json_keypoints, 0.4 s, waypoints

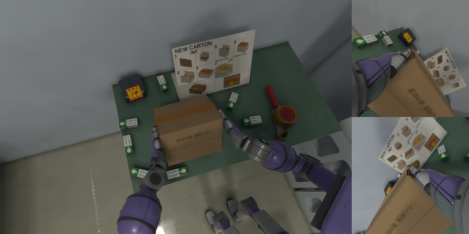R 524 52 216, 53 81 -25, 66 -57 -49, 30, tips 54 104 75, 27 146 94, 4 153 101, -18 145 97. L 545 201 214, 27 -93 -25, -79 -36 50, 30, tips 56 -104 74, 27 -143 97, 4 -154 102, -18 -145 97. Base. Camera 351 280 987, 32 -15 -94, -41 -91 0
{"right": {"points": [461.1, -45.3, 245.6, 507.6, 66.8, 228.0, 540.7, 37.9, 203.6], "thumb": [53.8, 104.4, 74.7], "index": [27.2, 145.8, 94.3], "middle": [4.0, 153.5, 101.5], "ring": [-17.9, 144.7, 96.9]}, "left": {"points": [512.0, 312.1, 243.8, 525.1, 191.5, 226.2, 564.3, 209.7, 201.5], "thumb": [56.0, -103.8, 74.4], "index": [26.9, -143.3, 96.6], "middle": [4.1, -153.7, 101.6], "ring": [-17.7, -144.9, 97.0]}, "base": [0.0, 0.0, 0.000]}

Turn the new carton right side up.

{"right": {"points": [479.9, -41.0, 265.7, 521.1, 71.6, 240.2, 547.2, 43.7, 208.0], "thumb": [55.9, 103.3, 74.7], "index": [27.1, 143.0, 97.2], "middle": [4.8, 153.3, 102.4], "ring": [-17.3, 144.6, 97.9]}, "left": {"points": [531.9, 307.2, 264.6, 537.7, 187.5, 239.2, 570.0, 206.0, 207.0], "thumb": [56.8, -103.2, 75.0], "index": [27.5, -142.4, 97.7], "middle": [4.3, -152.2, 103.4], "ring": [-17.4, -143.0, 99.2]}, "base": [0.1, -0.1, 0.000]}
